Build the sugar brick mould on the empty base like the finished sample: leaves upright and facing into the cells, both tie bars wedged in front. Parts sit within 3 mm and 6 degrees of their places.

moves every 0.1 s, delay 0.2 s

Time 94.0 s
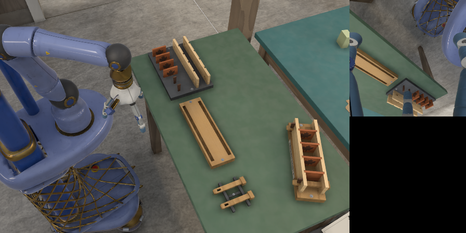C553 R460717419500600500441500581142t500418647i571541647m429541647e379651432

hold
B501496500
B503486500
B507472500
B510460500
B511453500
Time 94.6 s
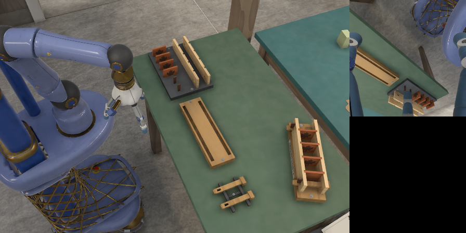C553 R462717417500600499441501581142t500418647i571541647m429541647e381651430

B512449500
B512449500
B511454500
B509464500
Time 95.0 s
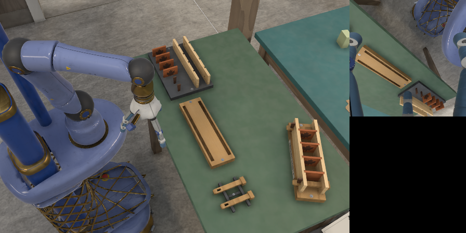C553 R478717403500600500441500581142t500418647i571541647m429541647e396651418

B506476500
hold
hold
hold
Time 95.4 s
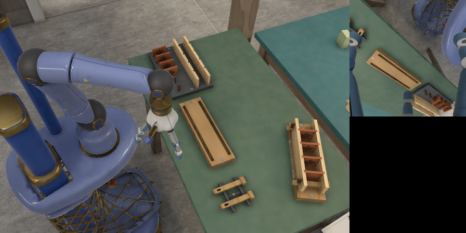C553 R489717394500600500441500581142t500418647i571541647m429541647e408651407

hold
hold
hold
hold
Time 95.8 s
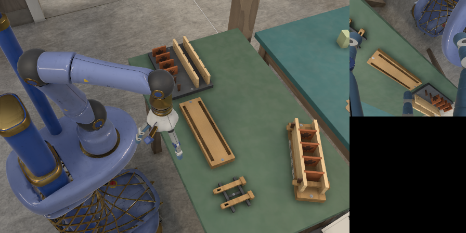C553 R489717394500600500441500581142t500418647i571541647m429541647e408651407

hold
R501494507t500503500i497499500m503498500
R502490516500499500500t500509500i493496500m507496500
R504496531500495500500t500512500i490494500m510494500
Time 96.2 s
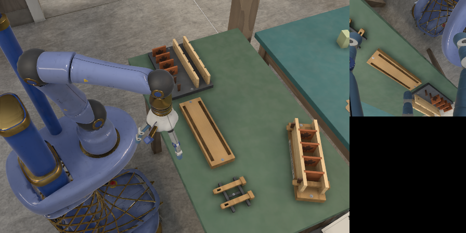C553 R489717395500600500441500581142t500418647i571541647m429541647e408651407

R507506544500491500500t500511500i491494500m509495500
R508514554500487500500t500508500i491495500m509495500
R509518558501484500500t500506500i491495500m509495500
R509520560501483500500t500505500i491495500m509495500
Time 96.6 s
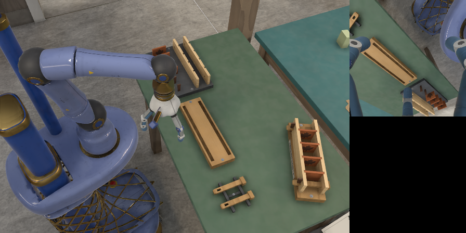C553 R491717409500600499434501575122t500431647i560534647m440535647e409651408

R509520560501482500500t500505500i491495500m509495500
R508520561501482500500t500506500i491495500m509495500
R508520561501482500500t500507500i490494500m509494500
R509519560501482500500t500508500i490494500m510494500
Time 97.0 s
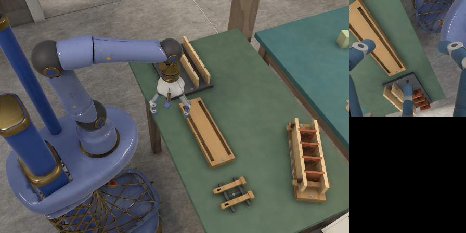C553 R495725434500600499417500556102t500438647i550529647m450529647e416649412

R509519560501483499500t500508500i490494500m510494500
R509520560501483499500t500508500i490494500m510494500
R509520560501482499500t500508500i489494500m511494500
R509520560501482500500t500509500i489494500m511494500
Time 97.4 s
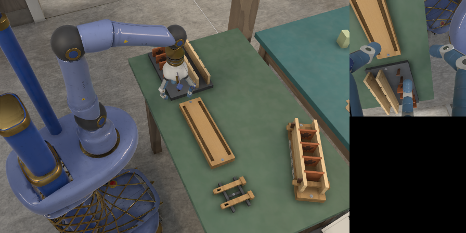C553 R498734460500600498406500533078t500447647i538522647m462522647e427647425

R509520561502482500500t500512500i490494500m511494500
R509520560502483499500t500512500i495497500m505497500
R509520560501483499500t500513499i496498499m504498499
R509520560501482499500t500504499i497498499m503498499
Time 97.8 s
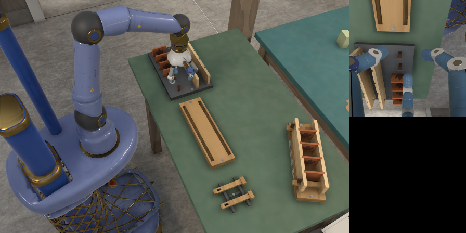C553 R502742485499600498400499508052t500459647i526515647m474515647e436650444

R509521561501482500500t500507498i489494496m511494496
R509520560501482500500t500502500i499500500m501500500
R509520560502483499500t500504501
R508519555502486499500t500503501e515529536
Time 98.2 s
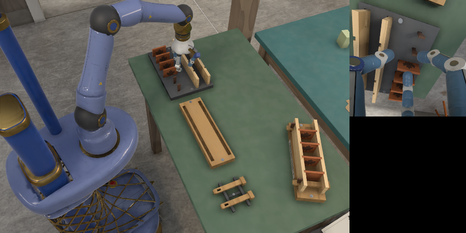C553 R505751510499600498402499482036t500469646i520512645m480511645e445658462

R507518548501489499500t500505499i495496498m505497498
R506517535501494499500t500502500i501500500m499500500
R504514520
R502508508
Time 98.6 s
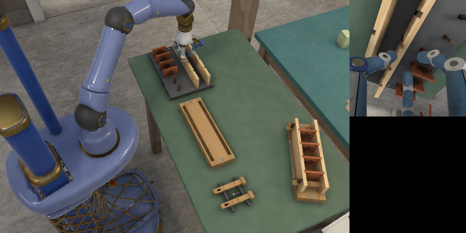C553 R508759532500600498407499464033t500473646i520512645m480512645e453670477

R501503502501499500500
hold
hold
R500499500
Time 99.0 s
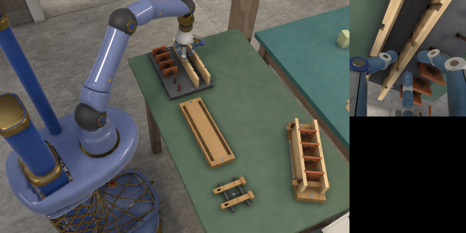C553 R509762535500600499407500463037t500473647i523513646m477513646e455674481

hold
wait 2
R498508500
R496515500501500500500
R497518500
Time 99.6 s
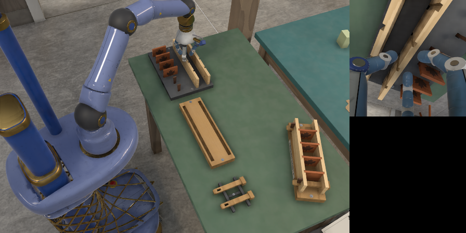C553 R509762536500600499407500463037t500473647i523513646m477513646e455674481

R499516499
R500510500
hold
hold
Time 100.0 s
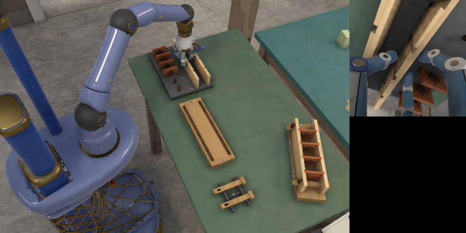C553 R508769535500600500407500463037t500473647i523513646m477513646e455675482

Rt500503500i499499501m501499501
Rt500509500i494496501m506496501
Rt500512500i490494500m510494500
R500500499t500512500i489494500m511494500
Rt500503499i495497498m505497498
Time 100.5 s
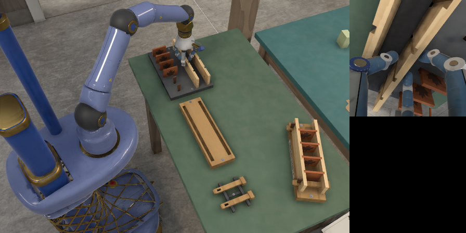C553 R508770536500600500407500463034t500476647i522512647m478512647e455675482

Rt500510494i487492492m513492492
R500500500t500519488i478486483m522486483
Rt500525484i475484480m525484480
Rt500525485i483485486m517485486
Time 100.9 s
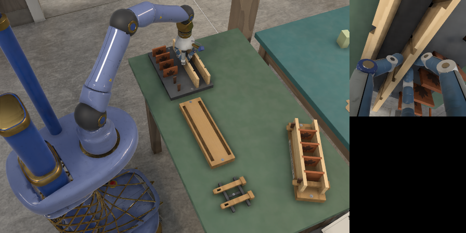C553 R508770535500600500407500463015t500483647i512508646m488508646e455675482

Rt500524486i481485484m519485484
hold
hold
Ri481485484m519485484
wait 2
R500498500
hold
R500499499
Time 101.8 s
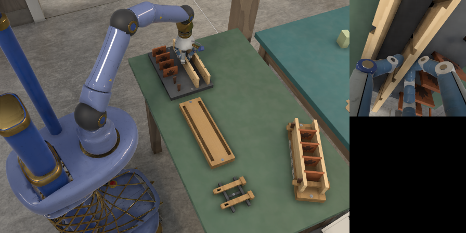C553 R508770535500600500407500463006t500485646i505507642m495507642e455675482

hold
R500498500
R500489500
R500478500500502500500
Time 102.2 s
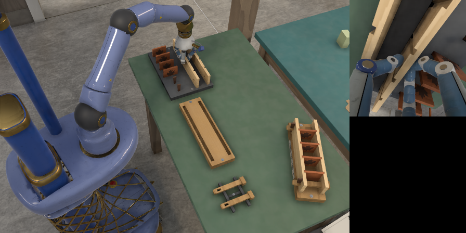C553 R508770535500600500407500463006t500485646i505507642m495507642e455675482

R500464500500510499500
R500454499500519499500
R502456491500528500500e489489494
R506464483499534500500
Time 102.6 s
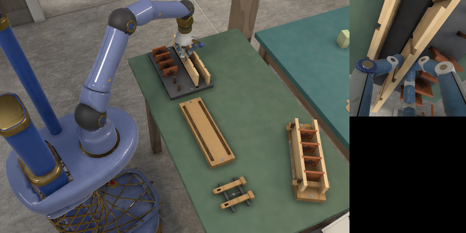C553 R508761536501600500405501469006t500485645i505507642m495507642e454673480

R509476474499537500500
R512486467499537500500
R513494462499537501500
R513499462499537501500
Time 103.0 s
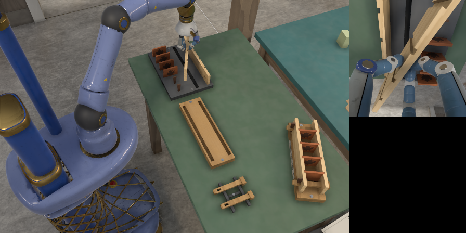C553 R510746529501600499401501515006t500485645i505507642m495507642e450668476

R513502461499537500500
R514504461499537500500e499496494
R513505461499537501500e500498497
R513505462498537501500
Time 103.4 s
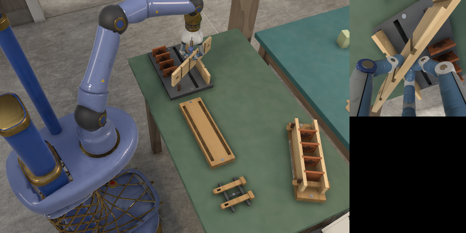C553 R516745513500600498423501564006t500485645i505507642m495507642e449664471

R513505462498536501500
R514506462499536500500
R514506462499537500500
R513505462499537501500
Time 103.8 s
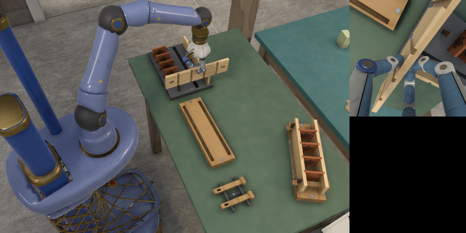C553 R521747496497600497468502595006t500485645i505507642m495507642e450663469

R513505461500537501500
R513506461500537501500e509504500
R513506461499537501500
R513505462499536501500
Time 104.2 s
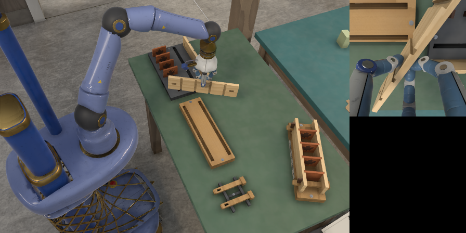C553 R527750480495600499522502598006t500485645i505507642m495507642e453663467

R514505461500536500500
R514505461500536500500
R513507461500533500500e517509498
R512509462500527500500e518510498
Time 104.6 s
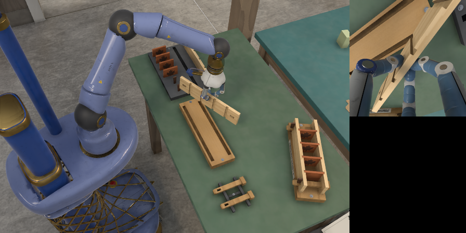C553 R532753464494600502569503572006t500485645i505507642m495507642e459665466

R509512472500517500500
R505513485500507500500
R502510495
Rt500515491i480489485m520489485
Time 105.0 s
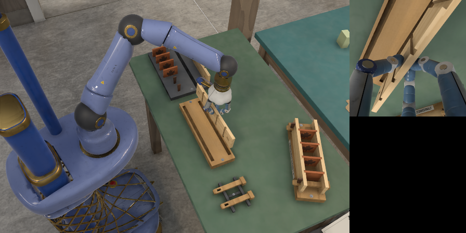C553 R537757449495600504592503540006t500485645i505507642m495507642e466669465

hold
Rt500496505i504503506m496503506
Rt500499501i499500501m501500501
Rt500494503i506504504m494504504
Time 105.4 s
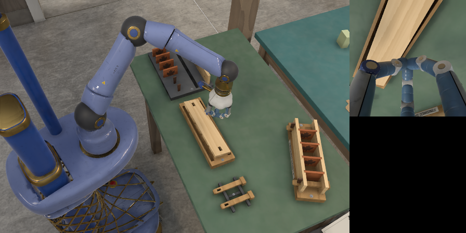C553 R538760448495600504592503539000t500493642i505503641m495502641e467670465

Rt500501500i499499500m501500500
Rt500509496i490494494m511494494
Rt500508496i489494494m511494494
Rt500485504i511506503m490506503
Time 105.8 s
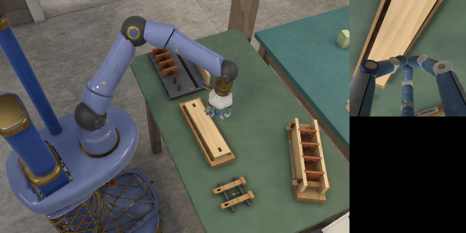C553 R538759448495600504592503539005t500489646i509505645m491505645e467670465

Rt500458505i539523505m465521505
Rt500444502i546527504m450529503
Rt500457499i540524500
Rt500475497i525515497m473515497
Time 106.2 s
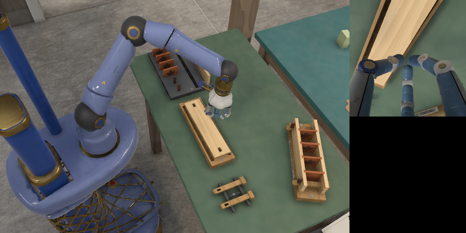C553 R538759448495600504592503539022t500477648i516508647m485508647e467670465

Rt500491498m488507497
hold
hold
hold
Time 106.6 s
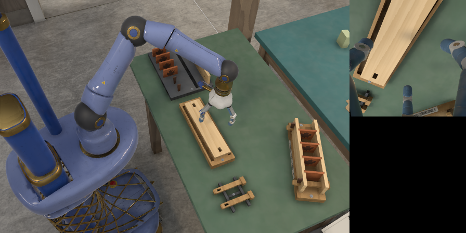C553 R538759448495600504592503539116t500433647i556533648m443533647e467670465

hold
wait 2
R499501500
hold
R499501499
